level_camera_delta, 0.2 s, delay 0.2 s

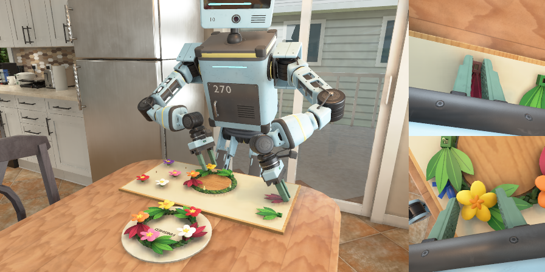R 18 479 1122, 34 89 -30, -68 1 -73, 52. L 286 502 895, 43 88 -20, -44 1 -90, 14. Base. Camera 1264, 0 29 96, 100 1 0

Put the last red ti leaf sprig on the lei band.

R499516501501500500490 L500501500500500500497 B500500500
